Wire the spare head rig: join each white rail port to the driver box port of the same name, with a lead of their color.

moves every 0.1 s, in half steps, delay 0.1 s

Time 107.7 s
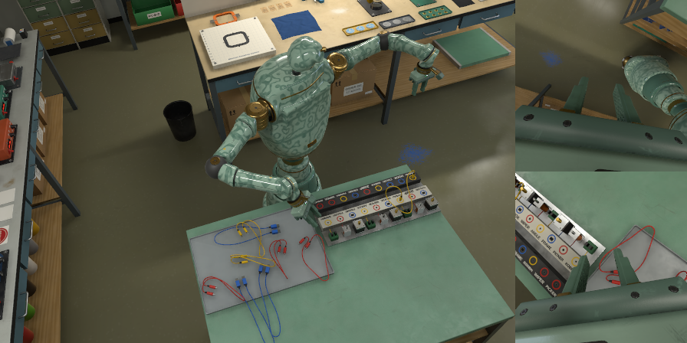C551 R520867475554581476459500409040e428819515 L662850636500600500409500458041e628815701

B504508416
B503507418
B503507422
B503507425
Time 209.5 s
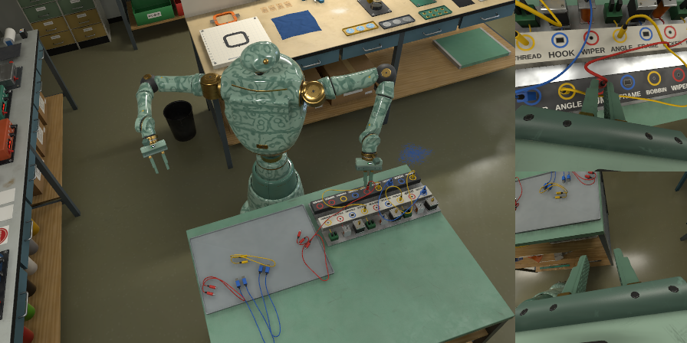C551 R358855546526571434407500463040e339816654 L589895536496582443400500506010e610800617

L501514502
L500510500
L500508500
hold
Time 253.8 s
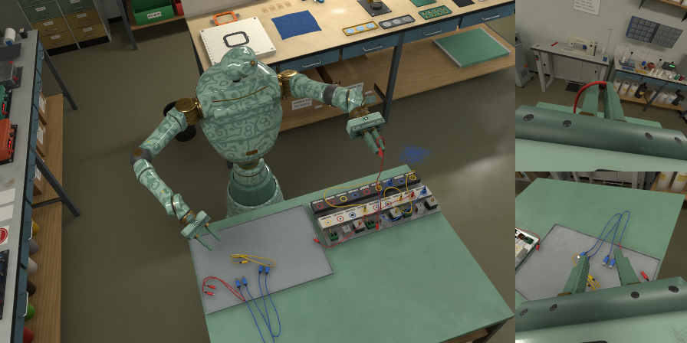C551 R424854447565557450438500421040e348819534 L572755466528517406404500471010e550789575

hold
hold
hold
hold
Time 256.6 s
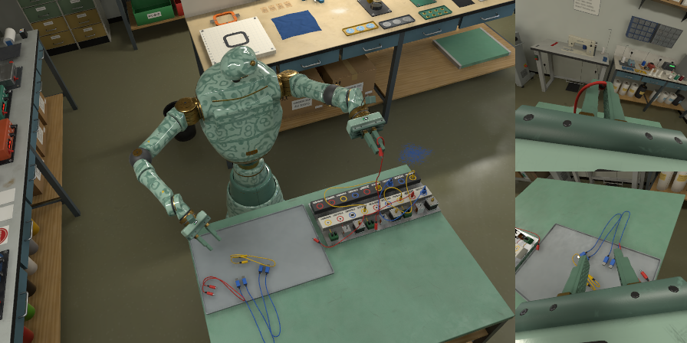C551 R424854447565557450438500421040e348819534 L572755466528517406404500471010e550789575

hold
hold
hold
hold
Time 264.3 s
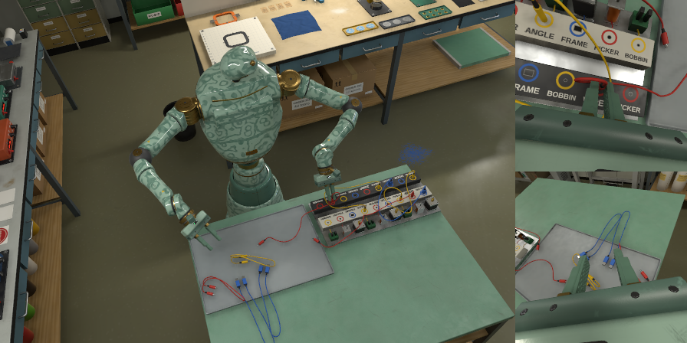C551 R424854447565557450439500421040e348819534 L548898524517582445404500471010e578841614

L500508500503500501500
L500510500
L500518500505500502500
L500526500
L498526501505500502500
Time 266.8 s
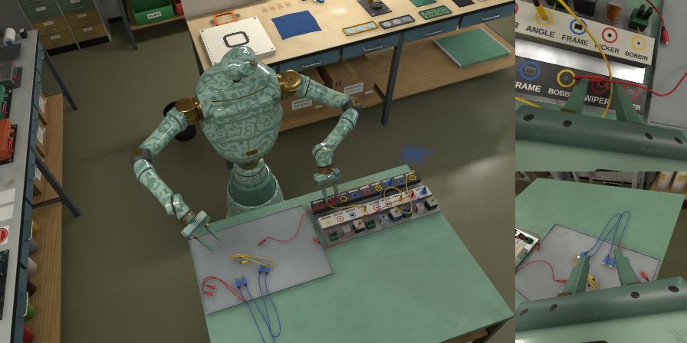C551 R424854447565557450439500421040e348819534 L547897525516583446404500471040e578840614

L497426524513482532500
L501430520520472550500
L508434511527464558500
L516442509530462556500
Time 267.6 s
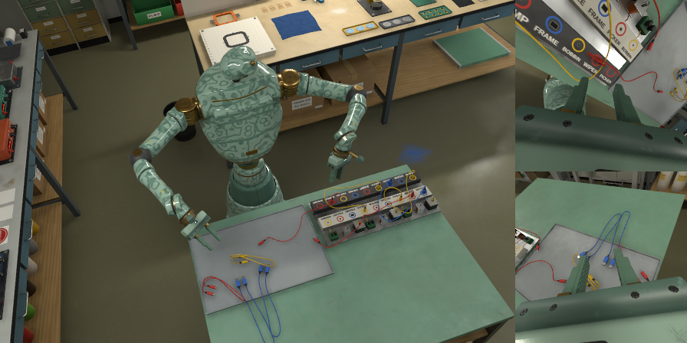C551 R424854447565557450438500421040e348819534 L551872532478594473436465431040e582827617

L549486510549462540500
L551492511551464536500
L552494508548468531500
L551496507542474523500
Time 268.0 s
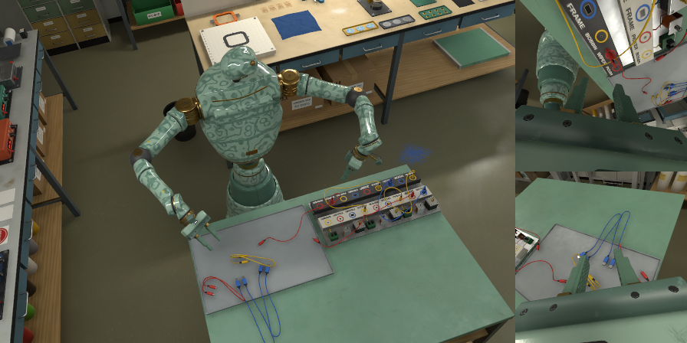C551 R424854447565557450438500421040e348819534 L561869534454589495468478408040e580824609

L544496506533482514500
L534498504524488510500e476506456
L517498502512494505500e485512472
L505502502
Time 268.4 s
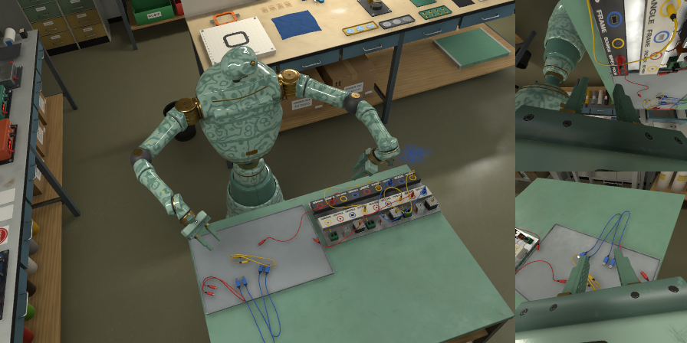C551 R424854447565557450438500421040e348819534 L571868535442581508484498401040e576823598

hold
hold
hold
hold
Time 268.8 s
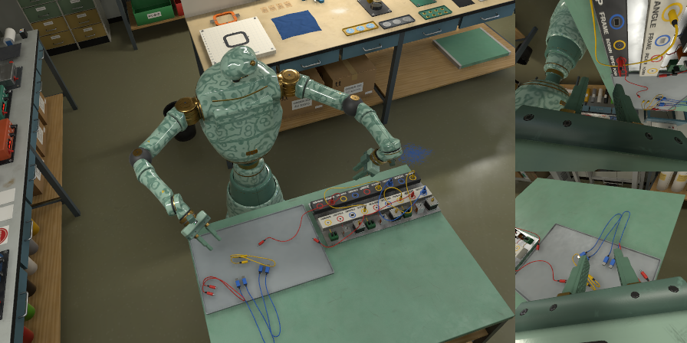C551 R424854447565557450438500421040e348819534 L571868535442581509484500401040e575824597

B501501497
B502504487
B505507472
B508511457
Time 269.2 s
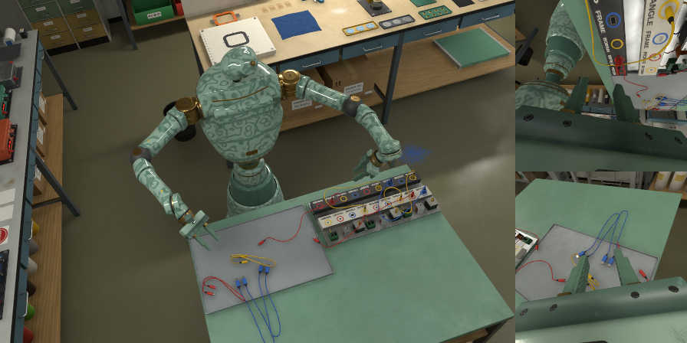C551 R421854447563557448437500423040e347819535 L570868532442581510482500402040e575824595

B511514445
B513517435
B515518428
B515519424
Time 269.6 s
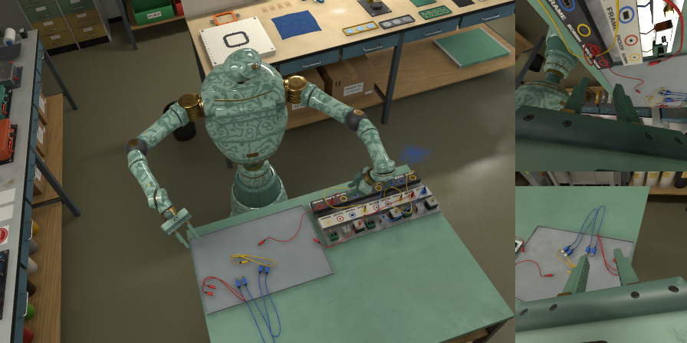C551 R398854451554557438425500434040e341819548 L560868510445581520466500406040e575824573

B515519424
B514519428
B513517434
B511515444
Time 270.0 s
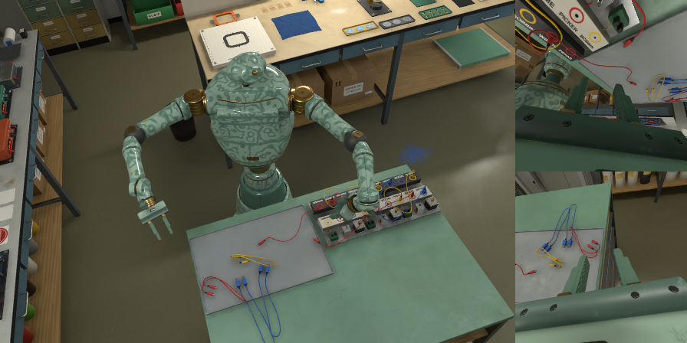C551 R371854461540557428412500452040e335819569 L541868484450581531446500416040e569824542

B509511456
B506508468
B503504485
hold
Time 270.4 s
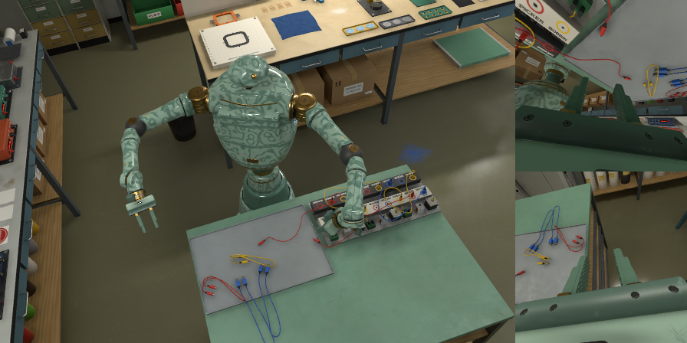C551 R357854469531557424407500462040e334819582 L528868472454581537437500422040e562824524

hold
hold
hold
L496504514
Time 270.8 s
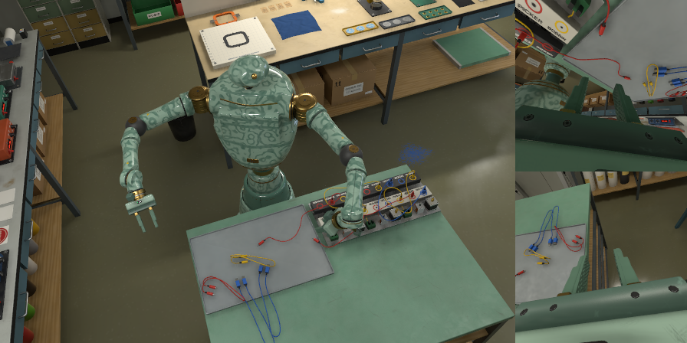C551 R357854469531557424407500463040e334819582 L528868472454581537437500422040e562824523

L493512524500502500500
L494532526500504500500
L495554521500506500500
L498578513500508500500
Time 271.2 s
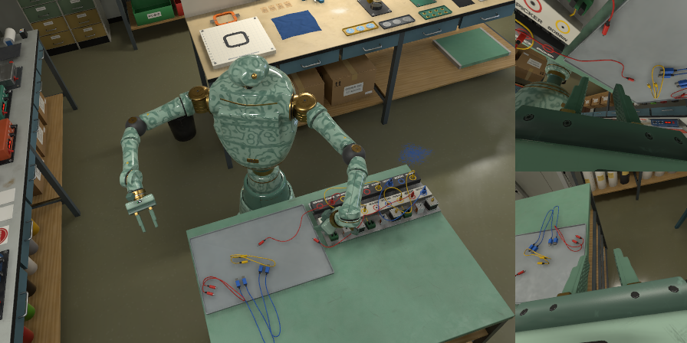C551 R357854469531557424407500463040e334819582 L527873476455581538435500424040e565826526

L499588507500508500500
L501584506500508500500
L500570504500506500500
L501550502500504500500
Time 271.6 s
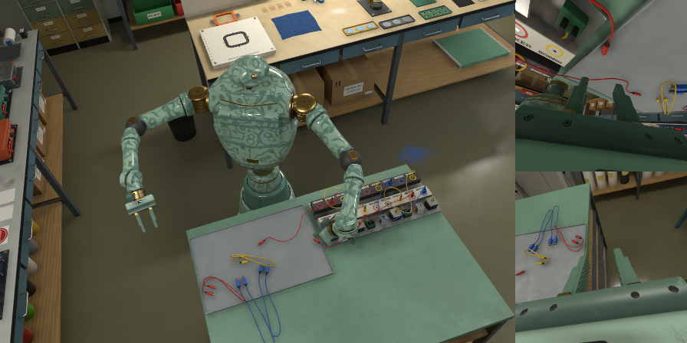C551 R357854469531557424407500463040e334819582 L527890477457581541431500427040e563834526

L501534502
L501518502
L500504500
hold
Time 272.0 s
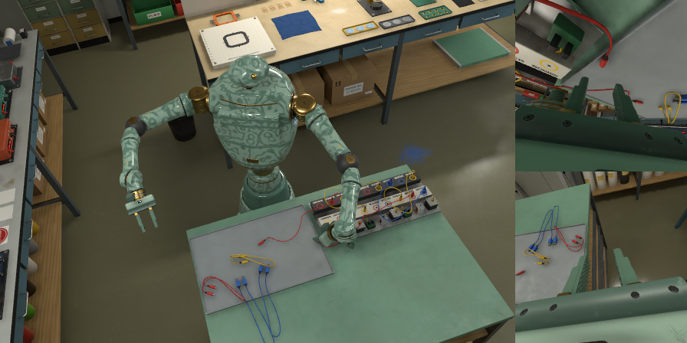C551 R357854469531557424407500463040e334819582 L527897477458581541430500428040e560838525

hold
L497516504497502499478
L495534507
L496546509
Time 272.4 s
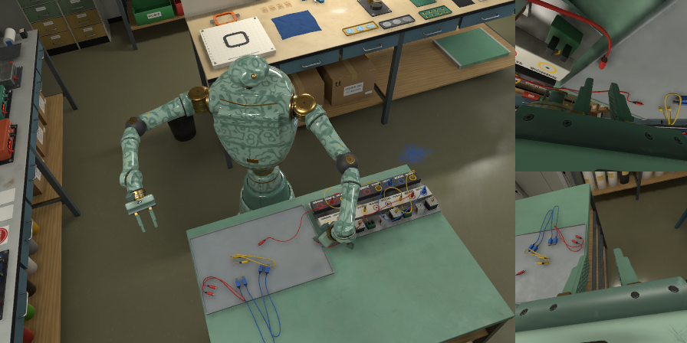C551 R357854469531557424407500463040e334819582 L526899478458581541430500429018e560838525

L497546506
L497540504
L498528501
L500514500
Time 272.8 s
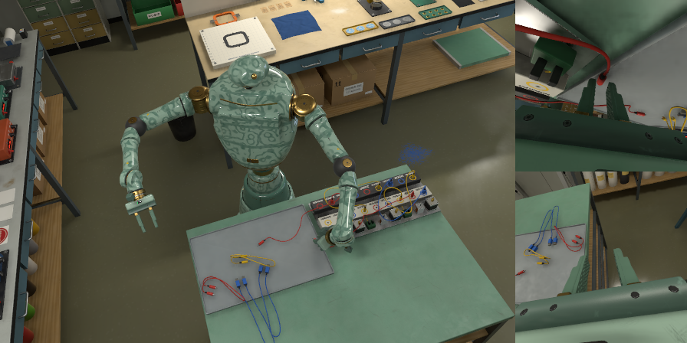C551 R357854469531557424407500463040e334819582 L526908479458581541430500429018e557843525

hold
hold
hold
L501500502
L500498500
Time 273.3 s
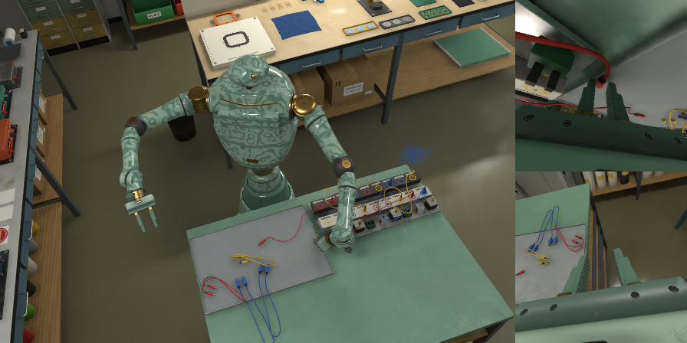C551 R357854469531557424407500463040e334819582 L526909479458581541430500429018e556843525

L497498495
L493498492
L491498491
L489498492
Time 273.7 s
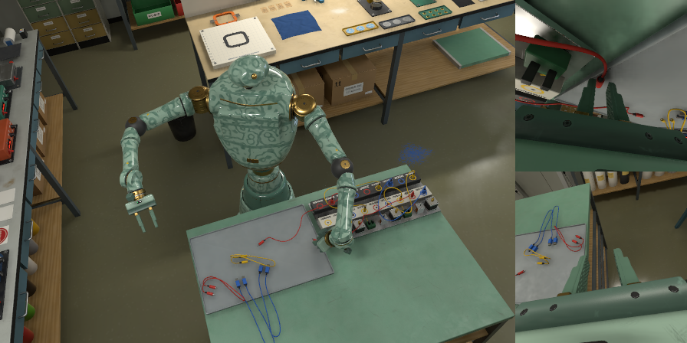C551 R357854469531557424407500463040e334819582 L525909478459581541430500429018e555843524

L493502495
L499508498
L500512500
L500514500
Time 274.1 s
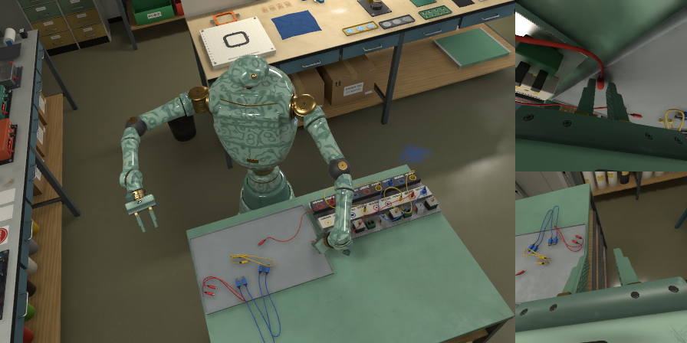C551 R357854469531557424407500463040e334819582 L524910477458581541430500429018e552844523

hold
hold
hold
hold
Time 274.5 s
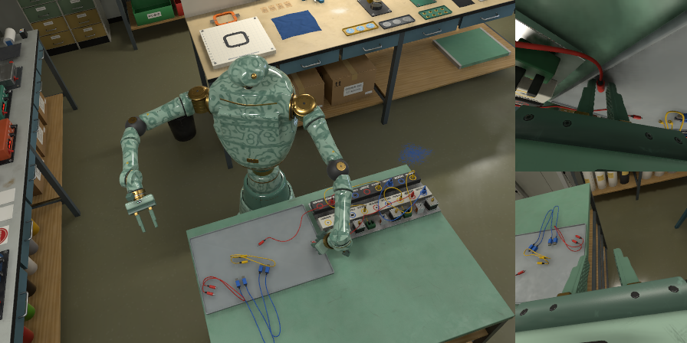C551 R357854469531557424407500463040e334819582 L523911476458581541430499429018e550844523

L503502501500500500482
L503500501
hold
L501500502
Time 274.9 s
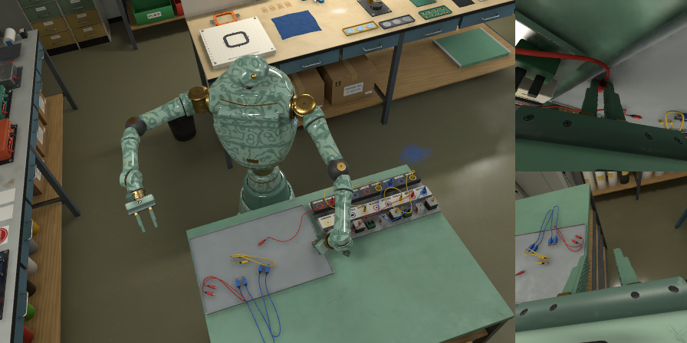C551 R357854469531557424407500463040e334819582 L523911476458581541430499429011e550844523

hold
hold
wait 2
L501482502
L501462502
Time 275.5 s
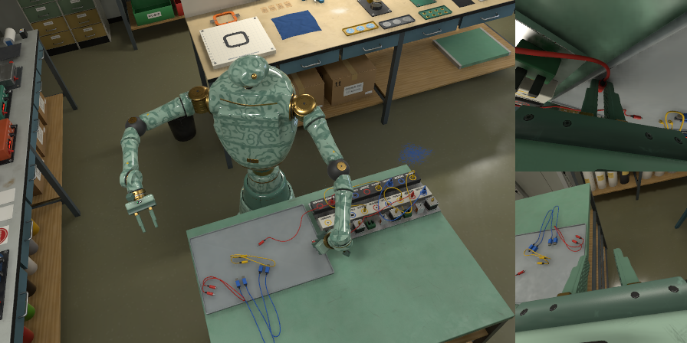C551 R357854469531557424407500463040e334819582 L524911476458581541430499429011e551844523

L500440500492502502500
L499430498480508504500
L500430496458516507500
L501438493439522508500
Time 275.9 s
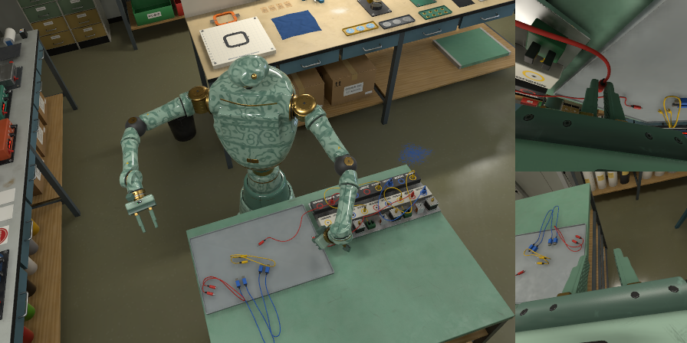C551 R357854469531557424407500462040e334819582 L524900476459584536428494431011e560840526

L502444492429528507500
L501446490425532500500
L501446488424534493500
L499448489424534489500
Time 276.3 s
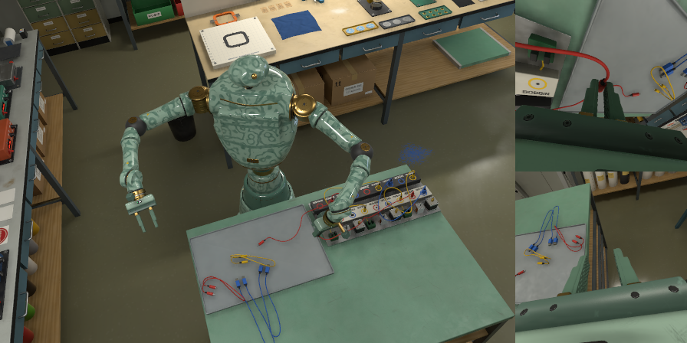C551 R357854469531557424407500462040e334819582 L524888474461592500417465456010e578835539

L502448492424532482500
L506446494428530475500
L508446498432526471500
L508446502435524467500
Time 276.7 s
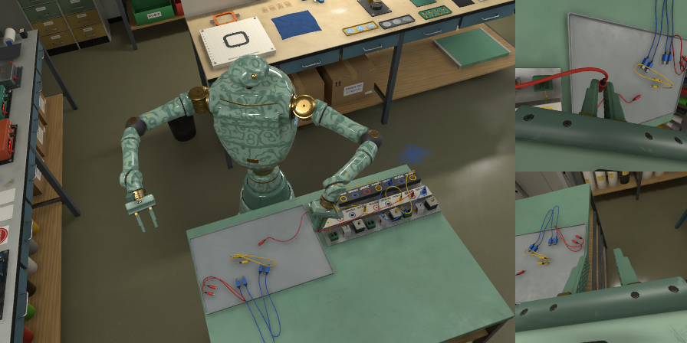C551 R357854469531557424407500462040e334819582 L525877472469586460407465497010e588830550

L511456512444518469500
L515468519455514472500
L514482522468510479500
L513492520478506485500
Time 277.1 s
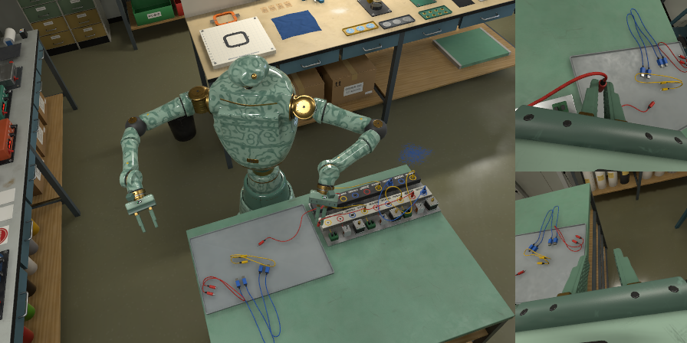C551 R357854469531557424407500462040e334819582 L527868474479570432402491520010e593824559

hold
L502498504496500497500
hold
hold
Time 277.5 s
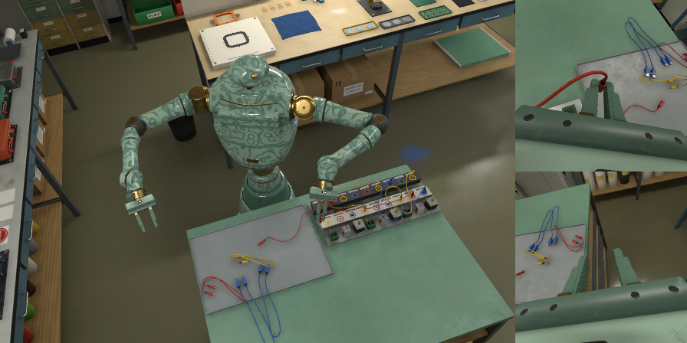C551 R357854469531557424407500463040e334819582 L529867477482564425403500523010e595822562

hold
L501500502
hold
hold
B500500503
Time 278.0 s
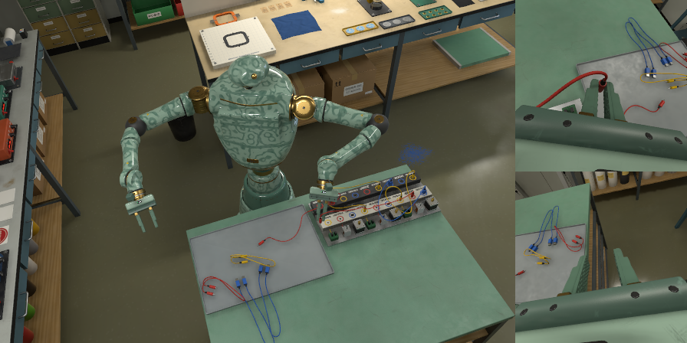C551 R357854469531557424407500463040e334819582 L529867477482564425403500523010e595822562

B500500513
B500500528
B499499543
B499499556
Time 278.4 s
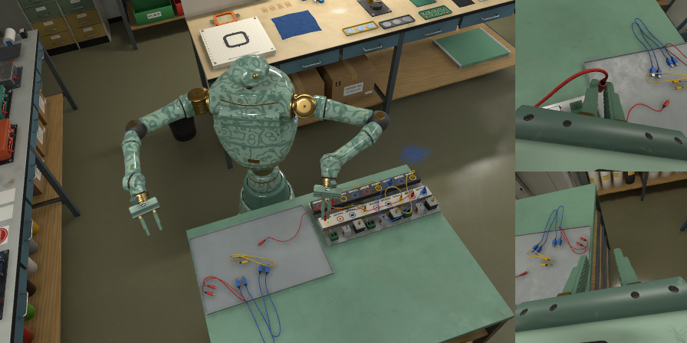C551 R364854463535557426409500458040e335819578 L536867480486564425402500518010e597822567

B499499566
B499499572
B499499575
B499499575
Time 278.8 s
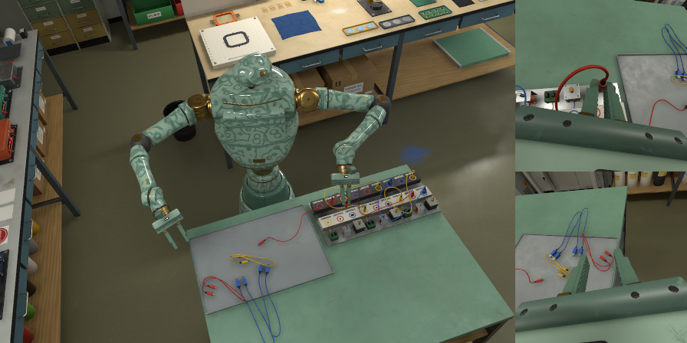C551 R395854447549557434419500441040e344819555 L561867497501564423400500499010e603822592

B499499573
B499499566
B500500556
B500500544
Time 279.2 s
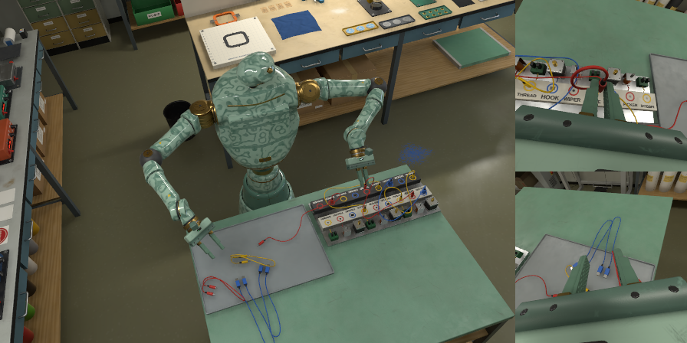C551 R431854437561557445433500426040e359819531 L583867519517564425402500478010e605822622

B500500530
B499499516
hold
hold
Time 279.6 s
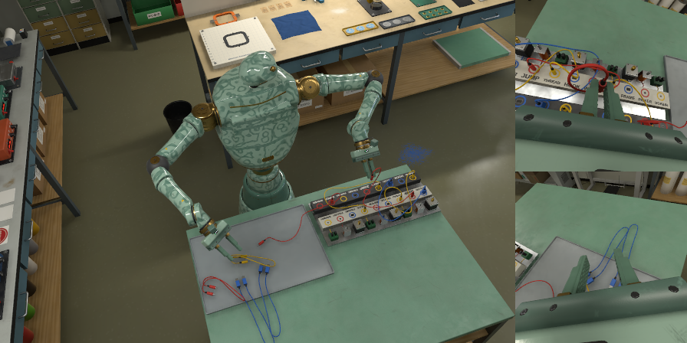C551 R445854435565557450439500421040e367819521 L590868529522564427404500471010e603822635

hold
hold
hold
hold
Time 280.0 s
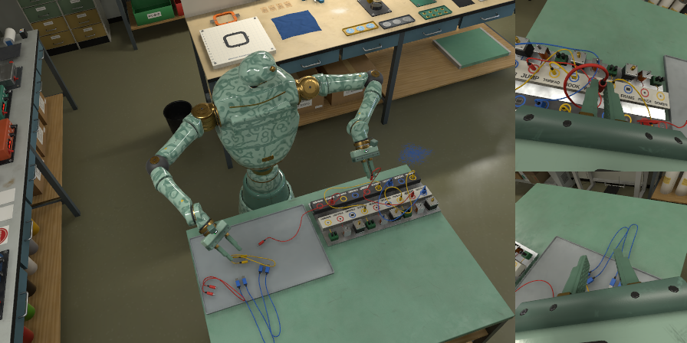C551 R444854435565557450439500421040e367819522 L589868528522564427404500471011e603822635

hold
hold
hold
L500498516
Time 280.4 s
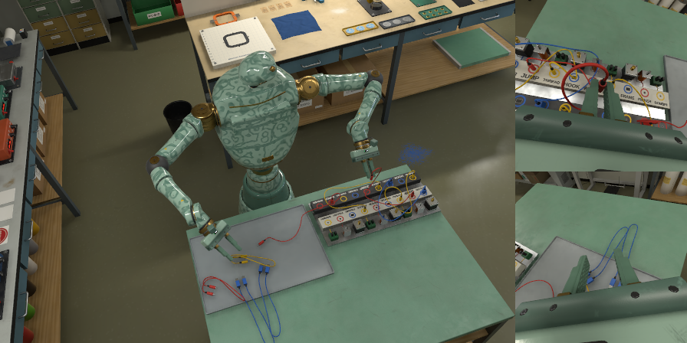C551 R444854435565557450439500421040e367819522 L589867528522564427404500471011e603822635

L500502530
L499522537
L500546534
L501572522
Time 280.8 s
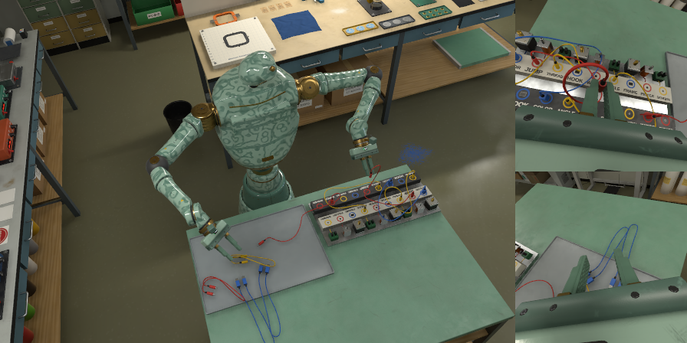C551 R444854435565557450439500421040e367819522 L589871534522564427404500471011e603818639

L499586512503502501500
L498584505
L500570504
L499552503
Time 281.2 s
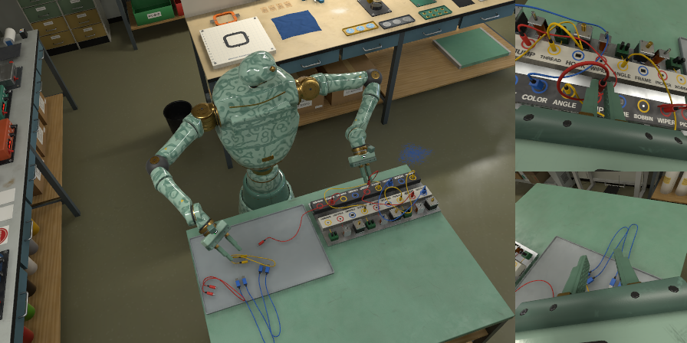C551 R444854435565557450439500421040e367819522 L589887536522565427404500472011e603822638

L499536503
L500518500
hold
hold
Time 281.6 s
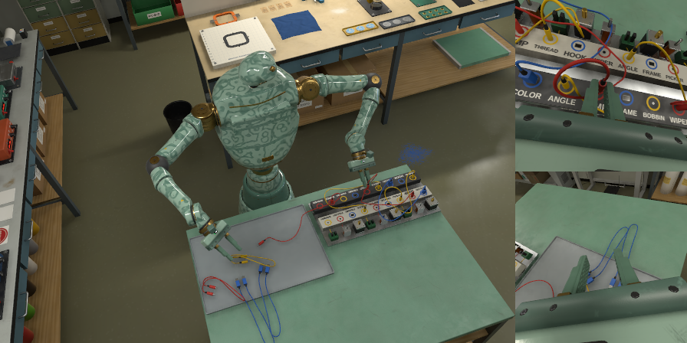C551 R444854435565557450439500421040e367819522 L589894536522565427404500472011e602826636

hold
L509498500
L519500497
L520506494
L514514497
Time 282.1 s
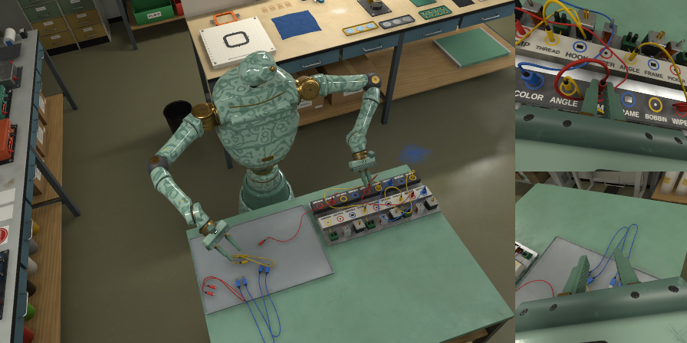C551 R444854435565557450439500421040e367819522 L591894536522565427404500472011e602826637

L506520499
L503520501
L500512500
hold
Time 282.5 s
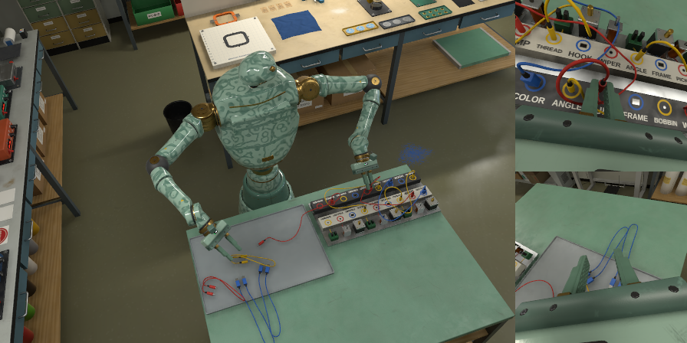C551 R444854435565557450439500421040e367819522 L593898535522565427404500472011e602828636

hold
L487500505
L474498507
L468496508
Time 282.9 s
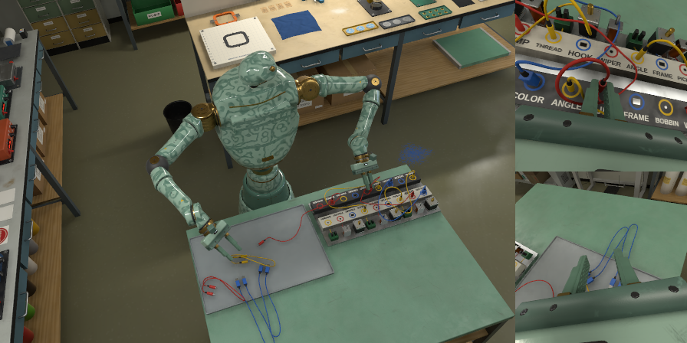C551 R444854435565557450439500421040e367819522 L592898535522565427404500472011e602828636

L472496506
L492498502
L512500498
L517498498498500501500
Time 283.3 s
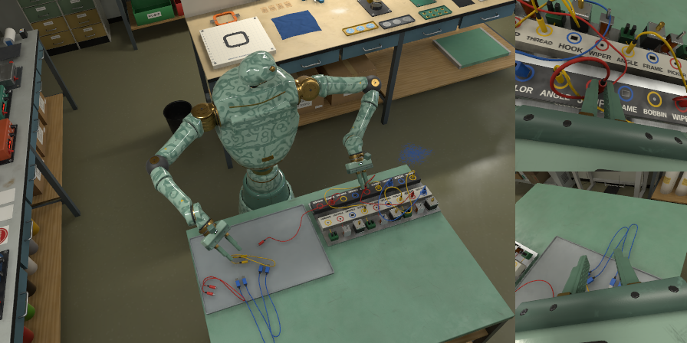C551 R444854435565557450439500421040e367819522 L588898537522565427404500472011e602829635

hold
L500500500
L498504501
L498506501
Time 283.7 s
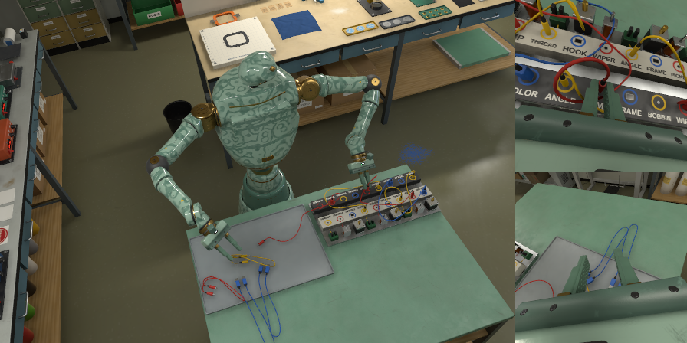C551 R444854435565557450439500421040e367819522 L590898536521564427404500472011e602829636

L500508500
hold
hold
hold
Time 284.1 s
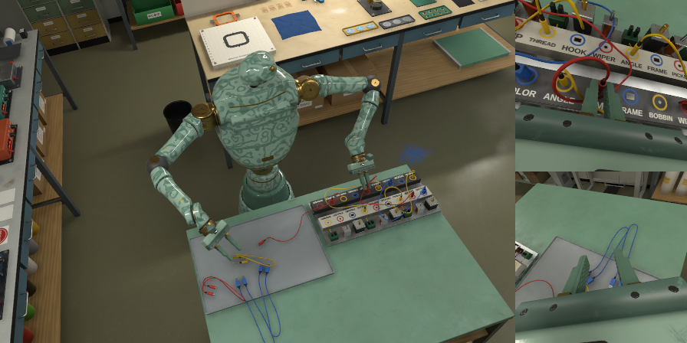C551 R444854435565557450439500421040e367819522 L590899536522564426404500472011e602829636

L499506503503500501500
L499510503
L499518503505500502500
L498524501
L499526503506500503500
L498526501
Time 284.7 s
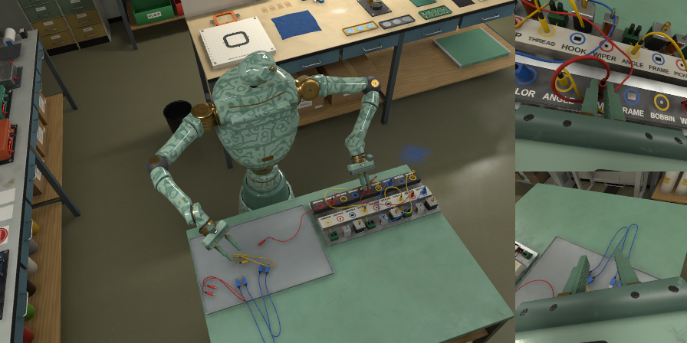C551 R444854435565557450439500421040e367819522 L590900536522565427404500472011e602830635

hold
hold
hold
L499512503504500503500
L499504503501500502500
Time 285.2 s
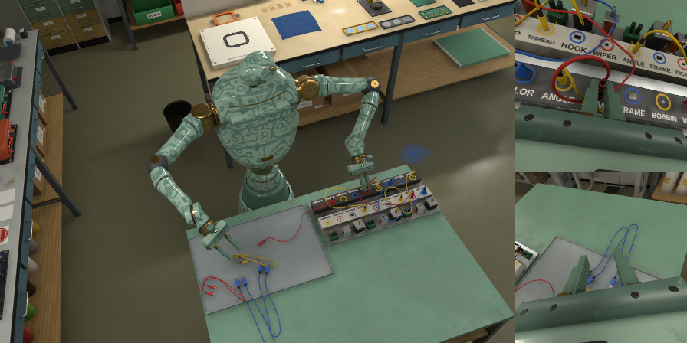C551 R444854435565557450439500421040e367819522 L590900536522565427404500472011e602831635

L499498503
L499496503
L499494503500500500500
hold
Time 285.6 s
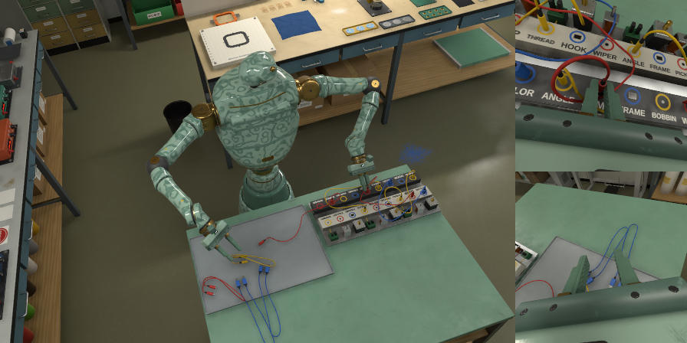C551 R444854435565557450439500421040e367819522 L590900536521565427404500472011e602830635

hold
L499496503500500500529
L498498501
hold
L499496503
L496482514
